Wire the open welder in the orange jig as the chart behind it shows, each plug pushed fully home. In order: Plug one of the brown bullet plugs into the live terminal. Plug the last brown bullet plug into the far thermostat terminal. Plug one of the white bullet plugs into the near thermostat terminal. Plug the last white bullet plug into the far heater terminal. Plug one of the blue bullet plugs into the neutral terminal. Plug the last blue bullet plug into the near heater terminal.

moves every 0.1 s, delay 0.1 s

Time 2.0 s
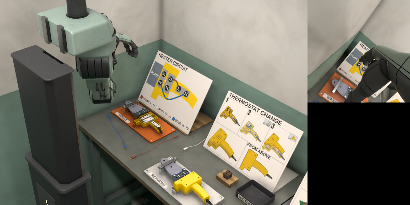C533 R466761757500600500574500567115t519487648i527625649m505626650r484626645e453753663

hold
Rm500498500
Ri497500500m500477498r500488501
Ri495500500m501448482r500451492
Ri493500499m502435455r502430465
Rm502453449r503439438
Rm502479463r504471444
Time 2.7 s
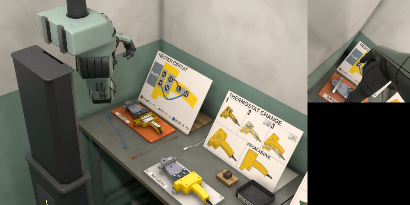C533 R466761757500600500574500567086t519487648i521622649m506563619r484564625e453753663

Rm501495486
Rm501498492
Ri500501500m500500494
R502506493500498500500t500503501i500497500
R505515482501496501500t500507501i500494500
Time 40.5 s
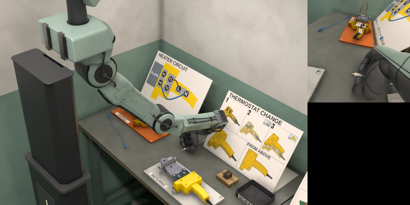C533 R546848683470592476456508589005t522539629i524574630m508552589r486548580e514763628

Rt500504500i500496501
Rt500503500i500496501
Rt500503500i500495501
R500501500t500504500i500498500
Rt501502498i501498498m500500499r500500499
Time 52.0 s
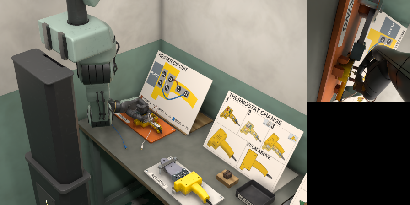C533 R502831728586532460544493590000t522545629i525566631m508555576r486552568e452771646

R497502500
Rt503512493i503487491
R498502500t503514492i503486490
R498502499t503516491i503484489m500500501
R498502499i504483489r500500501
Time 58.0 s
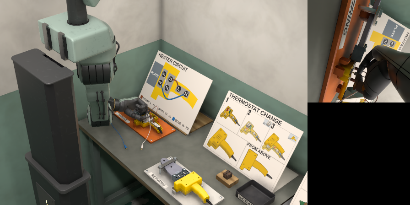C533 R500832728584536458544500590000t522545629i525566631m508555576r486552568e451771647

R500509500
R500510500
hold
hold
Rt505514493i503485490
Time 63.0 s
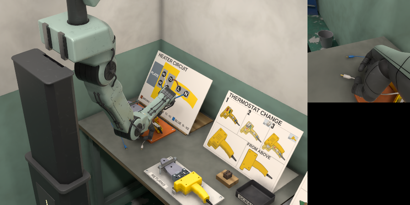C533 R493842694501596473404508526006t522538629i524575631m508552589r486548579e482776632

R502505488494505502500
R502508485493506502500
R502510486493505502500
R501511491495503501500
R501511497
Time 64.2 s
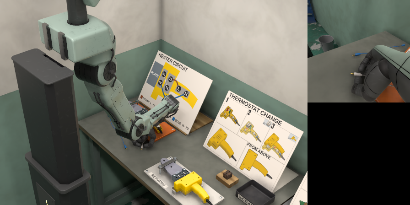C533 R494848687495592462406508534006t522538629i524575630m508552589r486548579e483776632

Rt500504500i500495500
Rt500503500i501495500
Rt500503500i501495500
Rt500503500i501495500
Rt500499500i500499500
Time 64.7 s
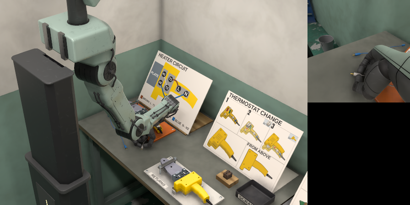C533 R494848687495592462406508534000t522543629i525568631m508552589r486548579e483776632

Rt500502498i500498498m500500499r500500499
Ri500498498m500500497r500501497
Rt500504498i500497499m500500496r500500497
Rt501505498i501496499m500500496r500500496
Rm500500496r500500497
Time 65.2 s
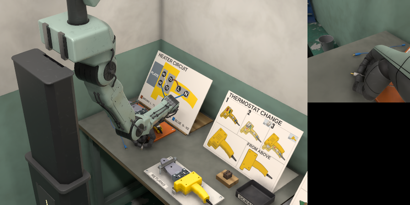C533 R494848687495592462406508534000t522543628i525567630m508552586r486549576e483776632

Rt500504499m500500496r500500497
Rm500500496r500501497
R500499500m500500496r500501497
R500491501502502499500t500504498i500496498r500501497
R500481503504505498500t500503498i500497498m500501497r500501497
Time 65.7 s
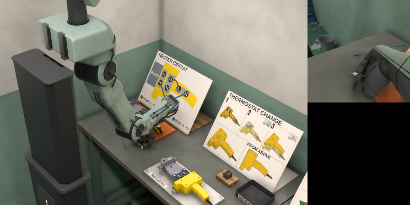C533 R494848687495592462406509534000t522544629i525566631m508552580r486550571e483776632

R500481507505509495500i500496498r500501498
R500486511507511493500t501504498r500501498
R499489514508512492500t501505498i501495497m500501499r500501499
R499490516508513492500t500506497i501494496r500501499
R499490516509514492500t500507497i501493496m500500499
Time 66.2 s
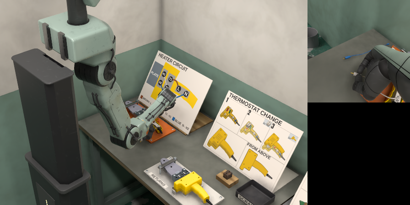C533 R494839693500597475416514552000t523544628i525566631m508554577r486551568e478780624

R498490515509514492500
R498490514509513492500r500500499
R498490515509513491500
R498491515509514491500
R498492516509514491500
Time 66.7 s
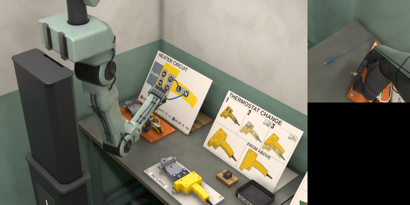C533 R493834703511599489435515575000t523544628i525566631m508554576r486552567e471783615

R497493516508513491500
R497494516508513491500
R497495517508513490500
R497495517508513490500
R497495518508513490500
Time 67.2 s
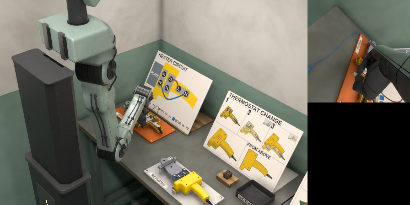C533 R493830712527596499459512591000t523544628i525566631m508554576r486552567e465785608

R496496518507513490500
R496497518506513489500
R496497518505513489500
R495496518505514489500
R495496519504514488500
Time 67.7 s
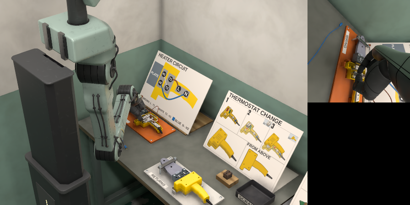C533 R492827722545589500486507599000t523544628i525566631m508554576r486552567e462785608

R496497518503513488500
R497497519504513488500
R501499518504513488500
R505499517504513488500
R510500516504513488500
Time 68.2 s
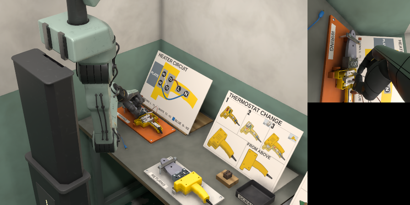C533 R492826732563578492513500599000t523544628i525566631m508554576r486552567e459783619

R514501516504513488500
R518501513504513488500i502492495
R519502510504512489500
R516507504503509491500
R512512499502505494500
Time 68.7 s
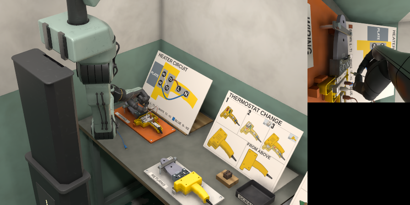C533 R501826739574564481535487593000t523544628i525566631m508554576r486552567e456778634

R506510497501502497500
Rt500506497i501493496
R500500500t500503499i500496498m500501499
Rt500502499m501500500r500500501
Rm500500501
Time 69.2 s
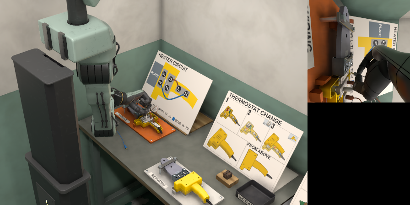C533 R503829738576561479537484591000t523544628i525566631m508554576r486552567e456777637

R500501500499500499500t500503499r500500502
R499502500496501494500t500506497i501494496
R498504501493502489500t501508496i502492496r500499500
R498505502491502487500t501509496m500500499r500500499
R498505502491502488500t501511495i502490495
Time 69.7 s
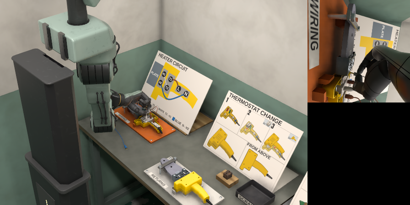C533 R503830738582550474537487592000t523544628i525566631m508554577r486551569e455774641

R498503501494502491500t501512494i502488493
R499502500497501496500t501514493i502486492
R500502500t502515491i502485490
R499502499t501512494i500488493r500501499
R498501500t502508496i501492495m500501499
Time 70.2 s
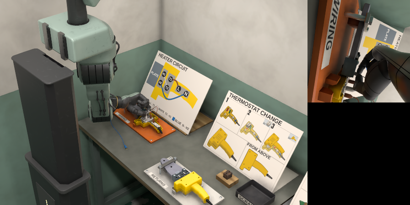C533 R502831738587539469538490592000t522545628i525566631m508554576r486552568e452768651

R498501500
hold
R500502500t502509495i502491494
R501502501t502511494i502489493r500499500
R501503501t503513493i503487492m500499501
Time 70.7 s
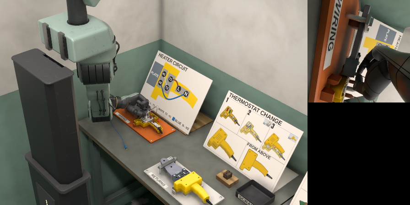C533 R502831738587539469538490592000t522545628i525566631m508555575r486552567e452768651

R501503500t503515492i503486491
Rt503516491i503485490
Rt504517491i504484489
hold
hold
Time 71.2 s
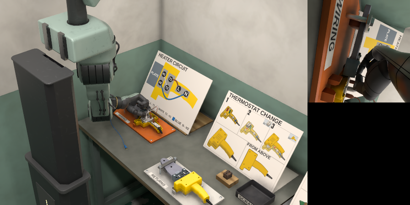C533 R502832738587539469538490592000t521545628i525566631m508554576r486552567e452768652

hold
hold
R501502502t504518490i504483488
R500503503t504519489i504482487
R500505502
R501508502t505520489i504481487
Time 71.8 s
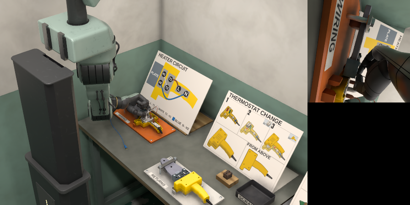C533 R502832738587539469538490592000t521545628i525566631m508554576r486552567e452767653

R501509502
R501509501
R501509501
hold
hold
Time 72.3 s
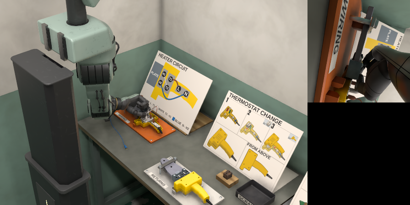C533 R502833739587539469538489592000t518545628i525566631m508554576r486552567e451765656

hold
hold
hold
R501506500t505514493i503487491
R501504501t502504498i501496498
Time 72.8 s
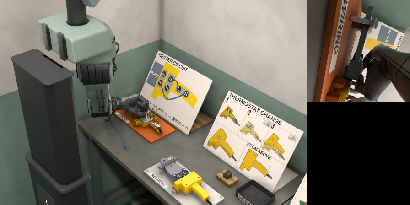C533 R502833739587539469538489592000t518545628i525566631m508554576r486552567e451765656

R501503501t500499500i501500500
R500502501i500501500
R500501501t500499500i500502500
R500500501
R500498501501500504500t501496500i500505500
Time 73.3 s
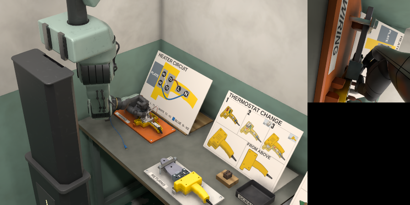C533 R502833739586539469538490592000t517544628i525566631m508554576r486552567e451765655

R501496500502499507500t502492500i499511500m500499504r500498504
R501493499502499509500t504492500i499511499m500500507r500497507
R502492499502499511500t504496500i499507499m500500507r500498509
R501493500502499510500t502501501i499500500m500500507r500499507
R500497500501499505500t501503500i500497500m500499506r500500505
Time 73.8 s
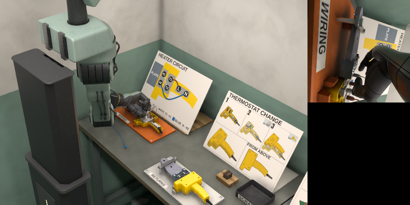C533 R502831739582550471538492592010t520536628i524577631m508553581r486549572e454772645

R500499500m500499505r500500503
Rm500500503
Rm500500502
Ri500497500r500500501
Rt500503500i500495500
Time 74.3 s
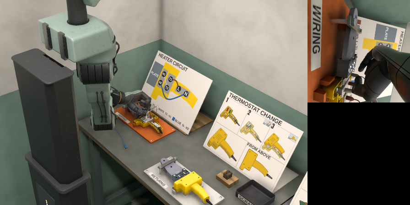C533 R502830739578556472538493592006t522538628i524575630m508552589r486549579e455773643

hold
Rt500504500i500495500
Ri500495500
Rt500503500i500495500
Rt500503500i500495500
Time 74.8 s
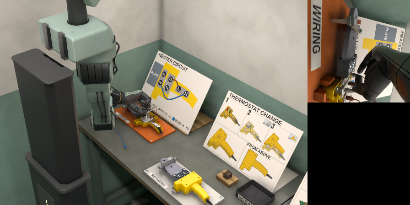C533 R502830739578556472538493592000t522542628i524567631m508552589r486549580e455773643

Rt500504500i500496500
Rt501500500i500499499
Rt501502498i501497497m500500498r500500498
Rt501504498i501495497m500500497
Rr500500497
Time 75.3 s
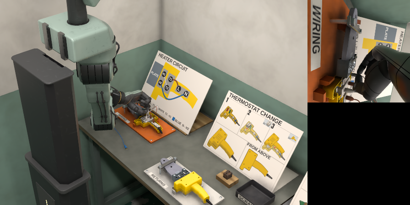C533 R502830739578556472538493592000t522544628i525565630m508552588r486549579e455773643

Rm500500498
hold
hold
R501501498
R502502497
R502505498
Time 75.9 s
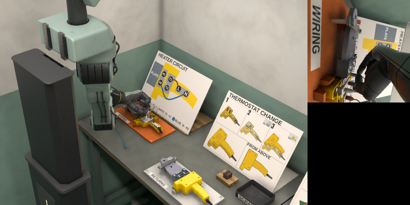C533 R502830739578556472538493592000t522544629i525564631m508552586r486549577e455773643

R501507499
R501509499
R501510499
hold
hold
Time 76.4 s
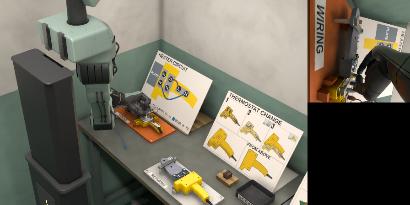C533 R501832739578556472538493592000t520543629i525565631m508552586r486549577e455773644

Rt501503499i500498499r500500499
Rt501503499i501497499m500500499
Rt501504499
R500500500t501504498i501496498m500500498r500501499
Rt501505498i501495498r500501499
